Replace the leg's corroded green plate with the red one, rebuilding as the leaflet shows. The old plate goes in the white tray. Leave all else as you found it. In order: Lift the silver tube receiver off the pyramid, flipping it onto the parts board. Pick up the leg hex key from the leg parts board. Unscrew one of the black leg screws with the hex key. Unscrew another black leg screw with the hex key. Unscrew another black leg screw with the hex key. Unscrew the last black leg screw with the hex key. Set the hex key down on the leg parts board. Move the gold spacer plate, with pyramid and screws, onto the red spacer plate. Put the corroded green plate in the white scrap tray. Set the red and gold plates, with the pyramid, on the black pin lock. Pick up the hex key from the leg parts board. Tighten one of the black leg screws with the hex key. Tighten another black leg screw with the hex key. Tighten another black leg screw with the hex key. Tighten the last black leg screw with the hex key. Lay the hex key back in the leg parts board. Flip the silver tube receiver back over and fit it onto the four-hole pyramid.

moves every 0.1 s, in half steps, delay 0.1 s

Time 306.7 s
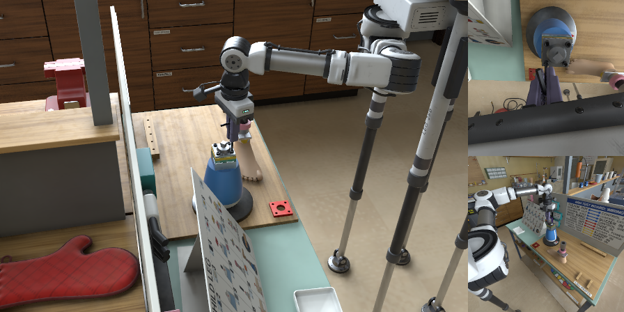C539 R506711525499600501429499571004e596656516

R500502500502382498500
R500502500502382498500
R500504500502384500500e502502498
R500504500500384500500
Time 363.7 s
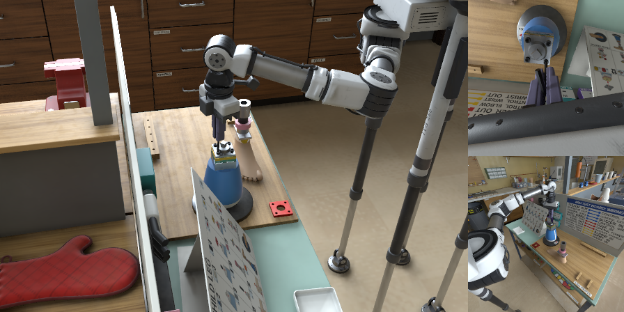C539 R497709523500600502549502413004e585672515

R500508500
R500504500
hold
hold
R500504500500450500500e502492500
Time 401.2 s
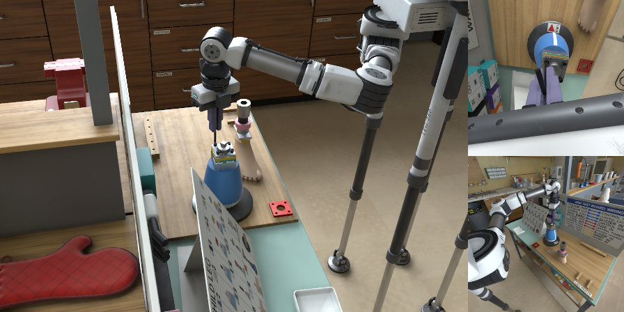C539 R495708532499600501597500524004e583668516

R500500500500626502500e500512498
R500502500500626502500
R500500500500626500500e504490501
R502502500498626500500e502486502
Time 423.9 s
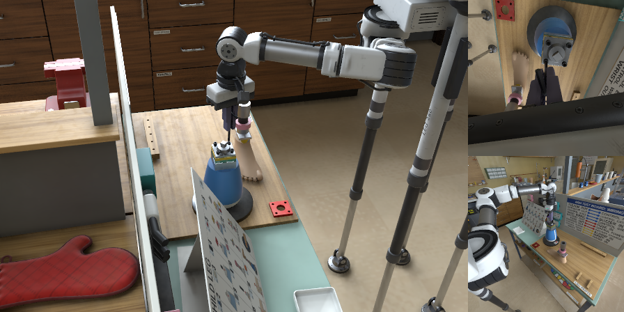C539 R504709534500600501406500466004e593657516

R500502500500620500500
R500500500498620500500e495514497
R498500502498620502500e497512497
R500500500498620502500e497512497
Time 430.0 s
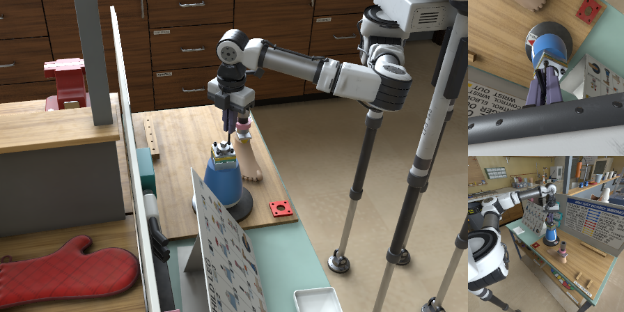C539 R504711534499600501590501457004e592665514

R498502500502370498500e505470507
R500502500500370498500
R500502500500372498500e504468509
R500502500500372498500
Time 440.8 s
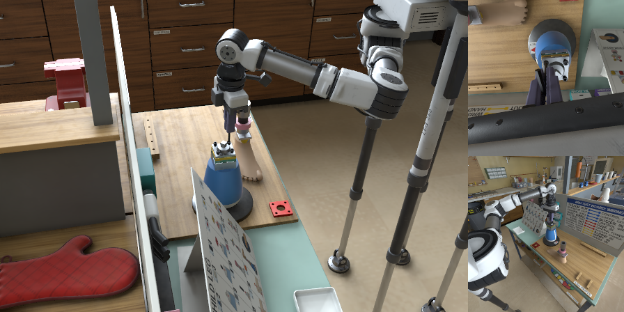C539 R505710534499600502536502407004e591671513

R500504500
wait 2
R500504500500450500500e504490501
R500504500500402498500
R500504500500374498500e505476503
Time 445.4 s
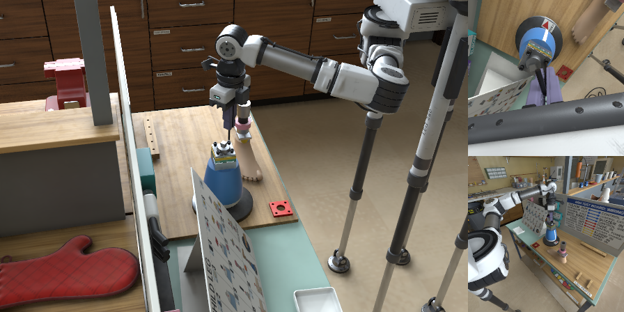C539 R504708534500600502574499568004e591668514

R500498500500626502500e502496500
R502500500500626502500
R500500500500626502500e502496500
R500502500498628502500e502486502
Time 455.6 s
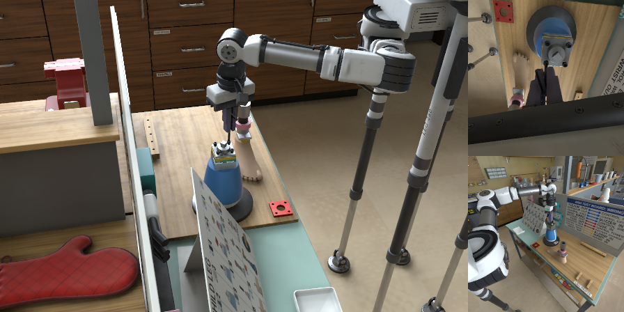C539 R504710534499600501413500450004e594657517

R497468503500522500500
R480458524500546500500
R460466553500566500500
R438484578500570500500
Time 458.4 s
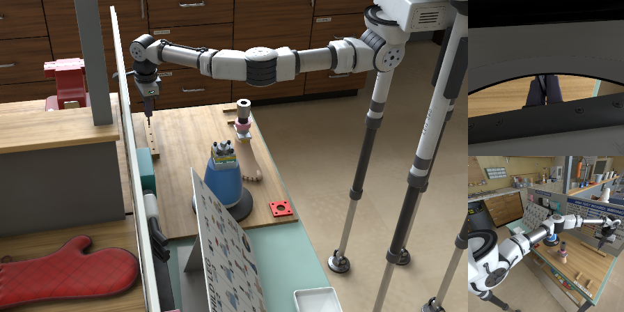C539 R442753613499600501462498592004e525688576

hold
R498504498
R499508496
R501512496
R500512498
R500512500
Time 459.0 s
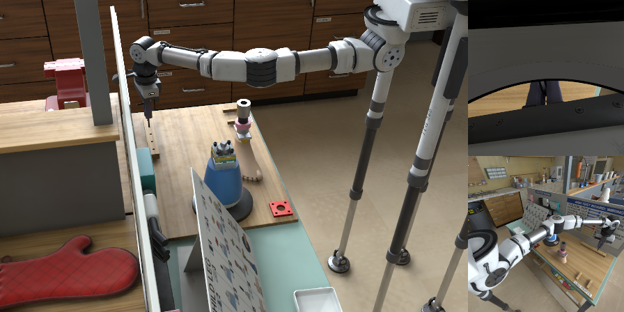C539 R442755613499600502462498592004e525689576

R500514500
R500514500
R500512500
R500512500
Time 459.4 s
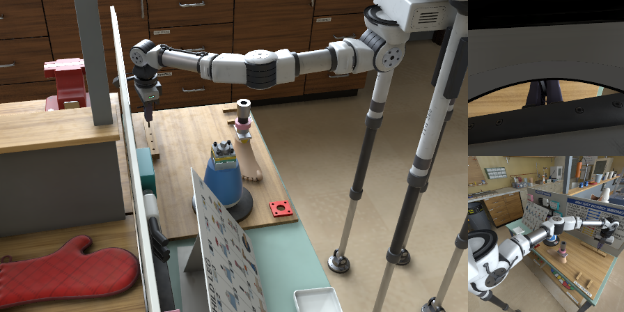C539 R442758613499600502462498592004e525691576

R498512500
R498512500
R498510498
R498508500
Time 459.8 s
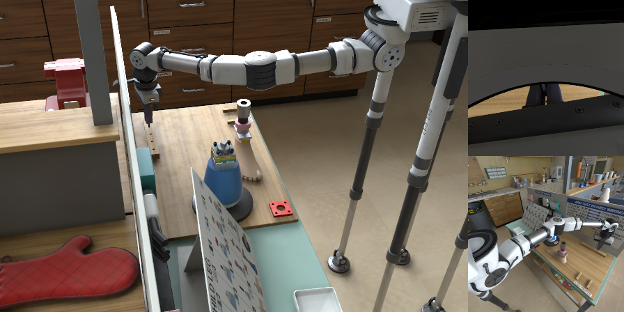C539 R442760613500600502462498592004e525692577

hold
R500500500
hold
hold
hold
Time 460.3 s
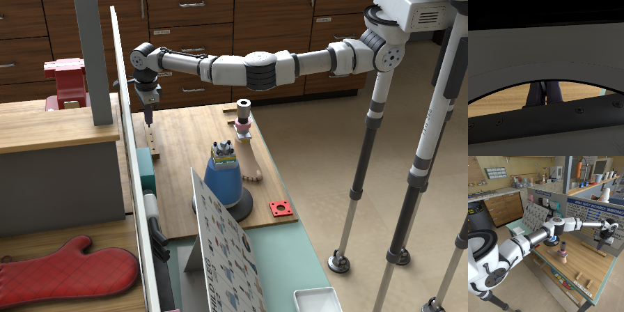C539 R442760613499600502462498592004e525692576

hold
hold
R498500498500500500518
hold
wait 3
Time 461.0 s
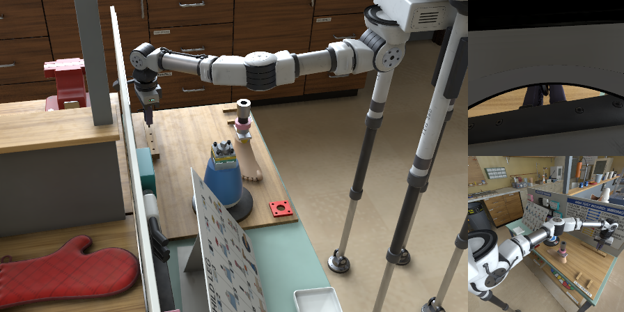C539 R442760613499600502462498592022e525692576

hold
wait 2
R500472500
R500442500
R502416498
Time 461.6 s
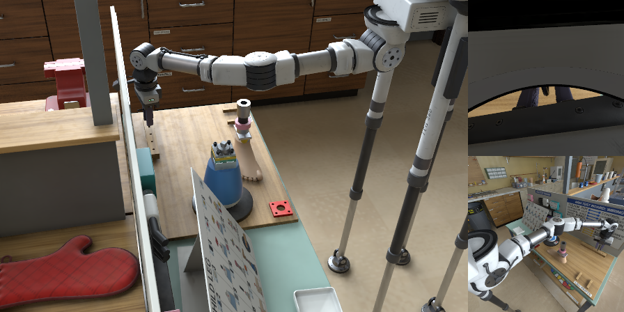C539 R442756613499600502462498592022e525690576

R508412492500502500540
R524416466500504500540e515452452
R544424438500504500540e533452415
R560432413500506498540e547458396
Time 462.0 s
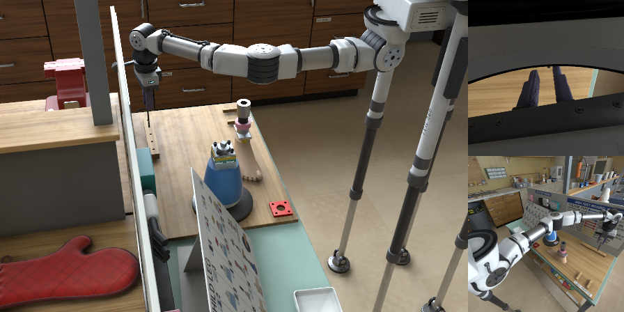C539 R445740609499600501464498593035e528681566

R565434408500508498533
R566440406500508498500
R568440404500506500500
R571444401500506500500e573472411
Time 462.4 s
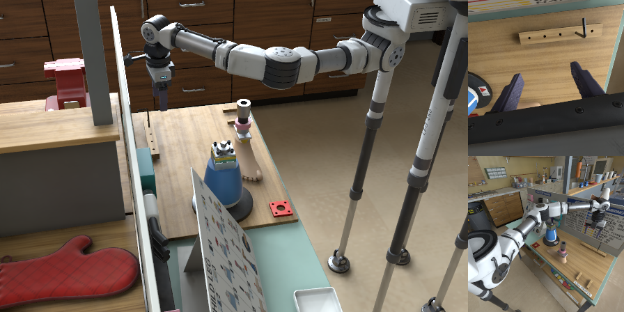C539 R459725588499600501468498595076e540675546

R571450399500508498500e575472420
R573460399500508498500e580476425
R574468397500506498500e583484430
R576476394500504498500e586492435
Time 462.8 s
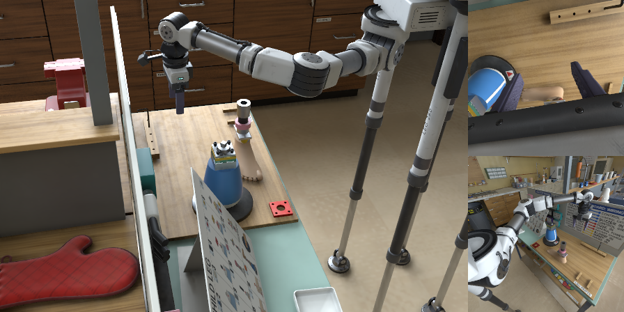C539 R472717570499600501473498596076e556670531

R575480393500504498500e591496440
R577488392500506498500e590500446
R575488393e588500454
R575490393500504500500e587504460
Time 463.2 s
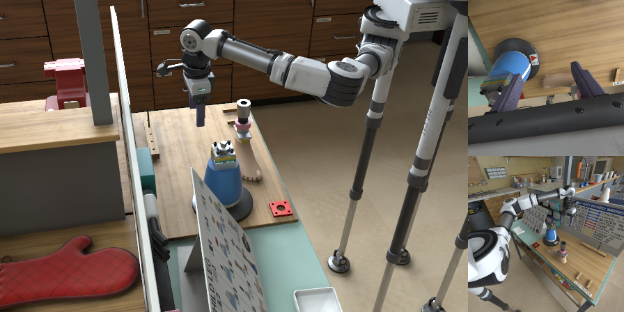C539 R487713549499600502476498597076e575670519

R571492401500504500500e583504467
R558500421498504500500e569502476
R540508447
R518510473
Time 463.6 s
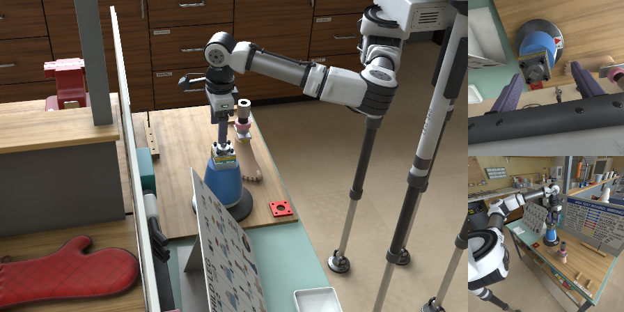C539 R500713530499600501479499598076e589670514

hold
R500500498
hold
hold
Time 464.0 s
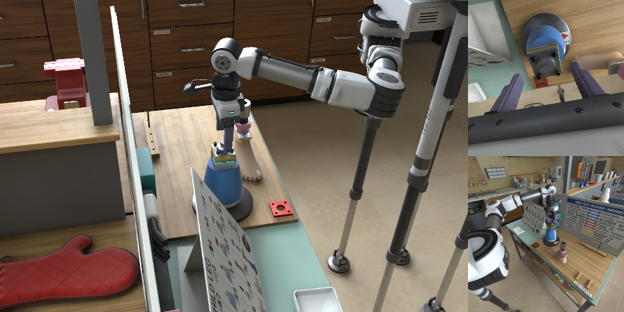C539 R501713529499600501479499598076e590671514

R500520500500500500493
R500538500
R500544498
R500536498
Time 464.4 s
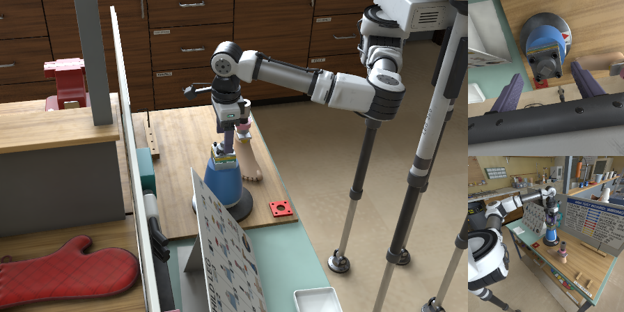C539 R501719529499600501479499598069e590674513

R500532500
R500530500
R500520500
R500508500
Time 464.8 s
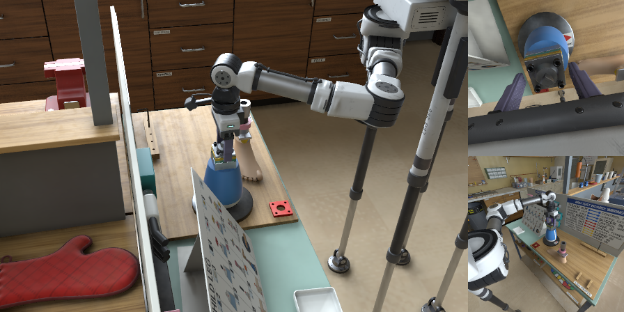C539 R501725528499600501479499598069e590677513

hold
hold
R500498500500500500494
hold
hold
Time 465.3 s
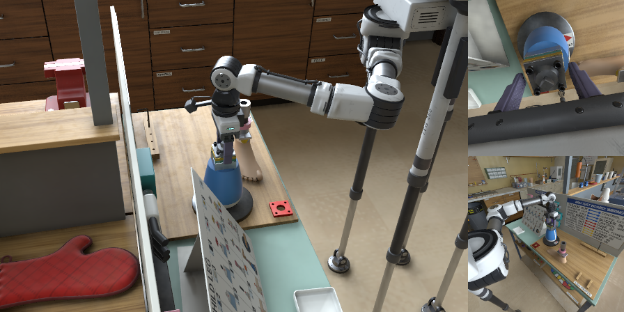C539 R501725528499600501479499598063e590677513

R500500500500500500494
hold
R500500500500500500494
hold
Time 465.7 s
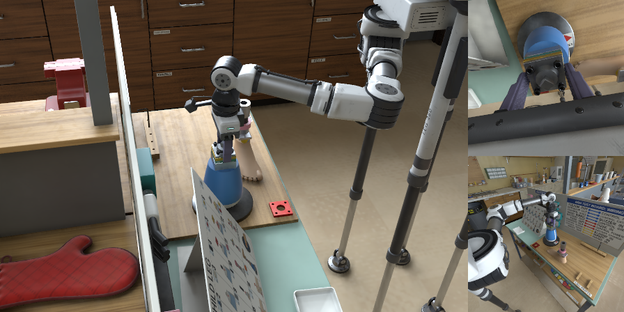C539 R501725528499600501479499598054e590677513

R500500500500500500494
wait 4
R500498500
R500494500e498490502
R500488500e500484502
R500486500e498490502
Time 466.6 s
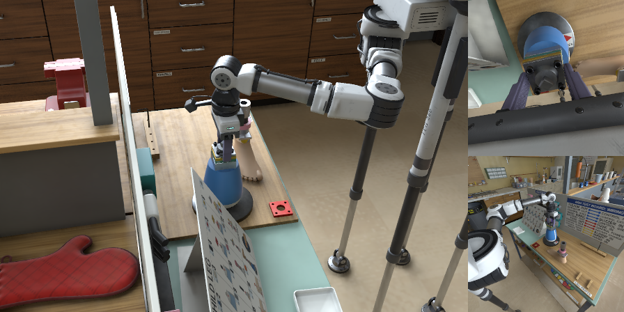C539 R501724528499600501479499598053e590676513

R500486500e496496501
R500486500e496496501
R500486500e498492502
R500488500e498492502
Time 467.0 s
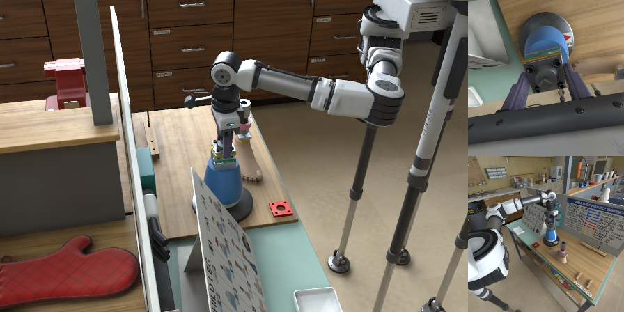C539 R501721528499600501479499598053e590675513

R500492500
hold
R500498500
hold
R500498500
R511482498
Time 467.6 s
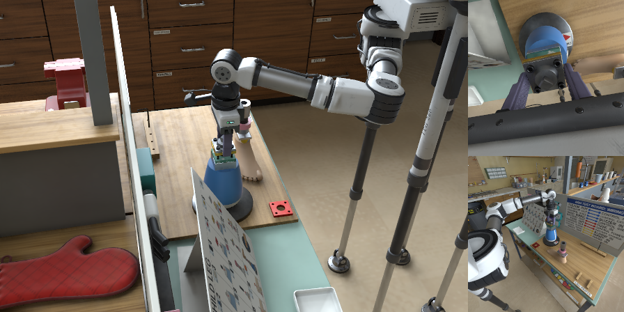C539 R501720528499600501479499598053e590674513

R525464497
R561474491
R600506485502502500500e600508483
R619546481e620530483
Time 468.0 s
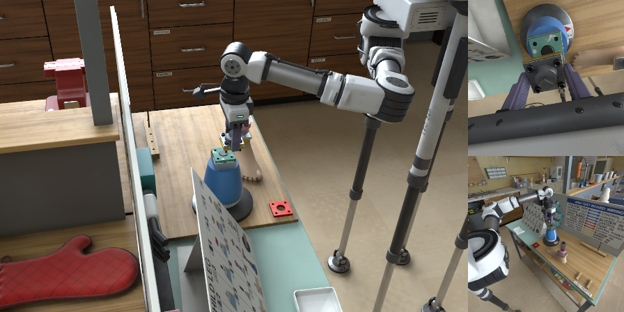C539 R512717527499600501479499598053e601674511

R616572483500502498500e617540491
R600594485e603550498
R587606486e591558504
R574610490
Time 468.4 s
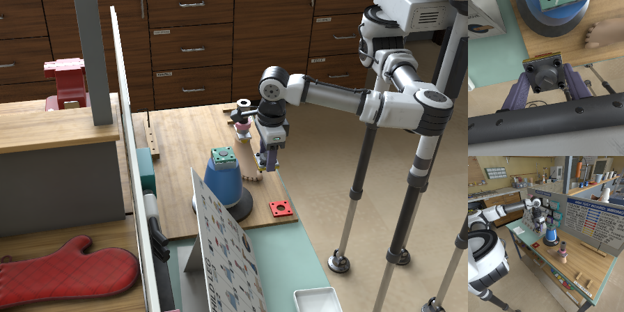C539 R535737523499600501480499598053e622683510

R561606493e563558512
R540594494e545544510
R519578498e519534506
R504548499
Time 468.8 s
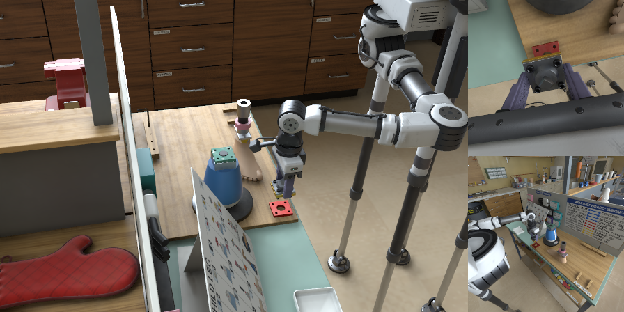C539 R542754522499600501480498598053e632693512

R500518500
hold
hold
hold
R497512503500502500500
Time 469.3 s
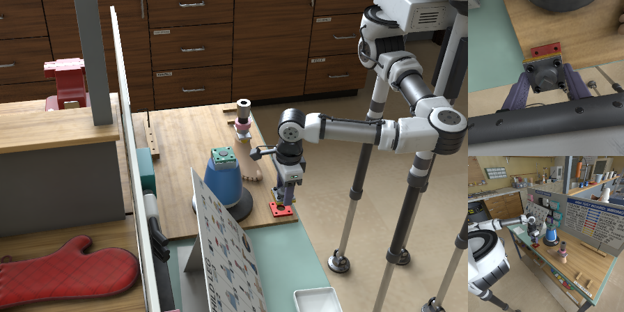C539 R542756522500600501480499598053e632695512

R497526505
R497534505500502500500
R498530502500502500500
R500520502
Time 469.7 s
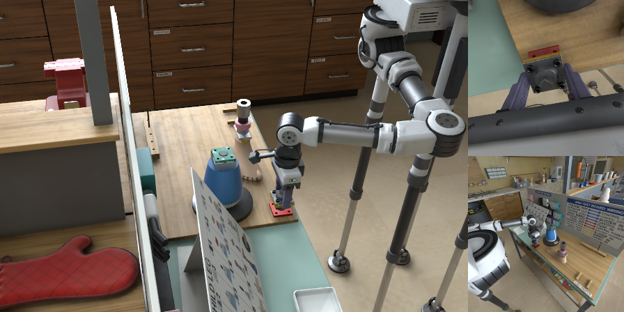C539 R541761523500600501481499598053e631698512

hold
hold
hold
R500500500
R500506500
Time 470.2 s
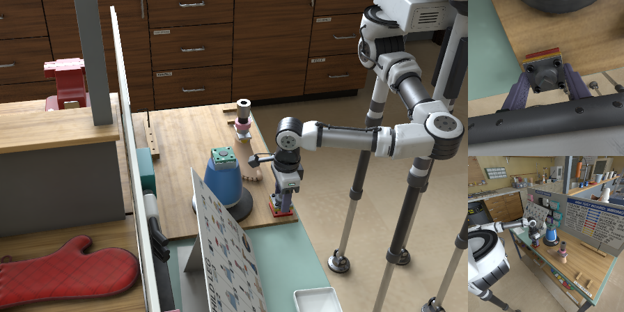C539 R541763523500600501481499598053e631699513

R500510500
R500512500
R500510498
R500510498
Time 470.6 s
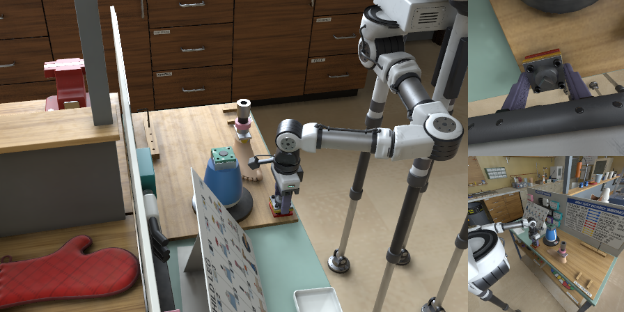C539 R541765523500600502481498598053e631700513

R500510498
R500512500
R500512500
R500498500
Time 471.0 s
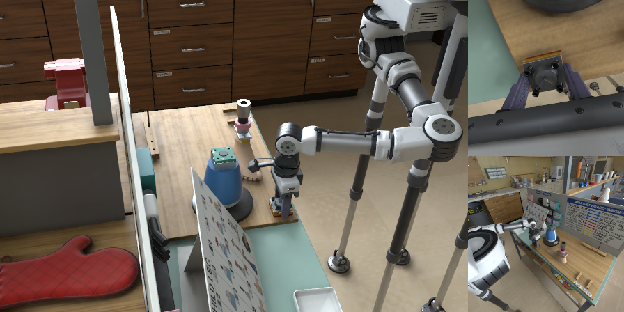C539 R541767523499600501481499598053e631701513

hold
hold
hold
hold
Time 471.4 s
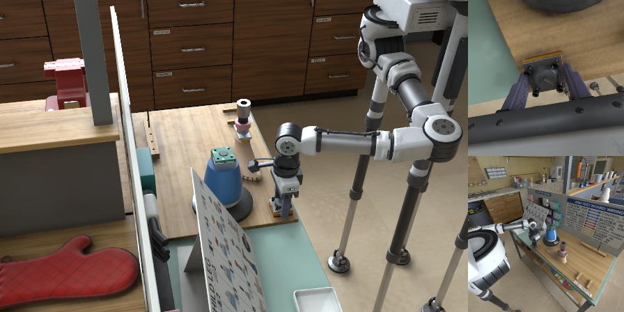C539 R541767523500600501481499598053e631701513

hold
R498498500
hold
R498496498
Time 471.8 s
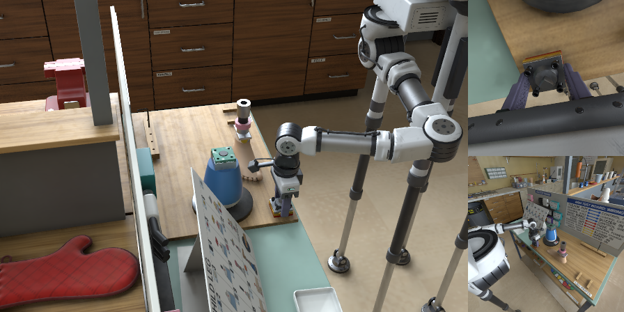C539 R541767523500600501481498598053e631701513

R503498497
R505498497
R508500502
R505498505
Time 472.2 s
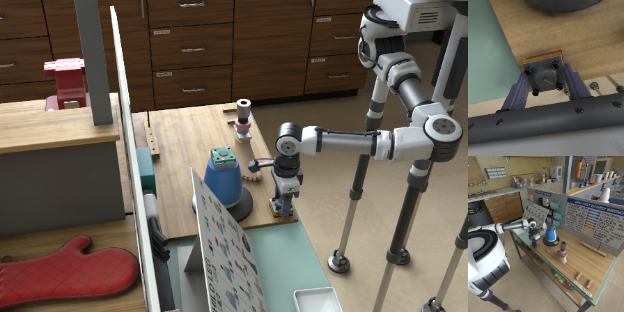C539 R541767522500600501481498598053e632701513

R500500508
R494498507
R493500505
R492498498
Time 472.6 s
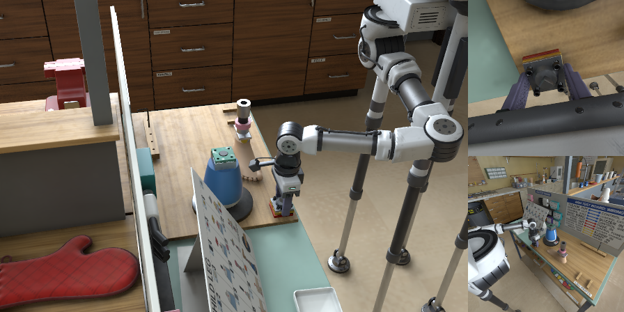C539 R541766524500600501481499598053e631701513

R495500495
R499498496
R504500501
R505498503
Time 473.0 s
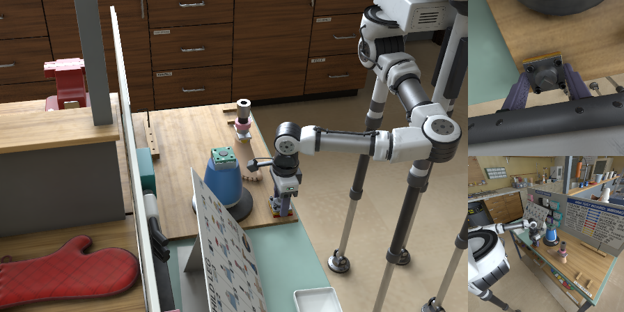C539 R541766523500600501481499598053e631701513

R508500502
R505498497
R503500495
R497498495
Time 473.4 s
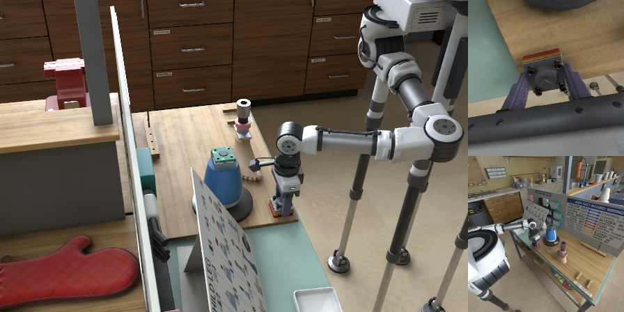C539 R542766523500600501481499598053e632701513

R495500497
R494498501
hold
R499498504
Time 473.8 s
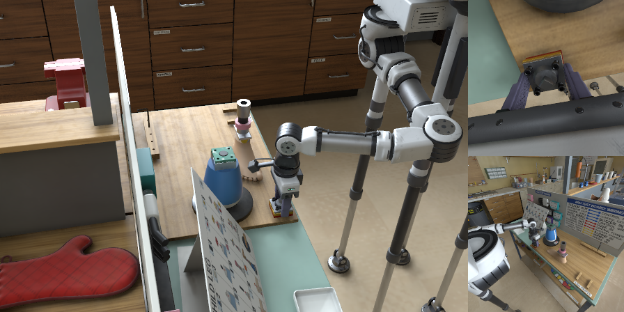C539 R541766523500600501481499598053e631701513

R501500504
R502502502
R502502498
hold
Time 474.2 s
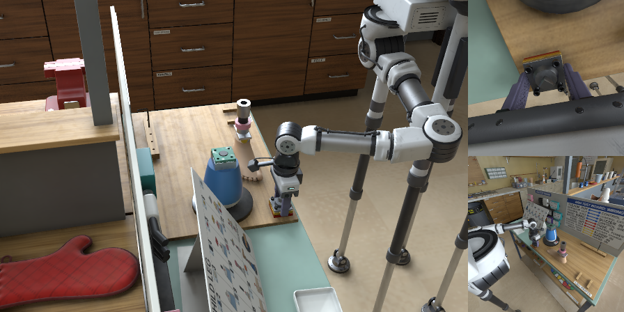C539 R541767523500600501481499598053e631701513

hold
hold
R500500500500500500515
hold
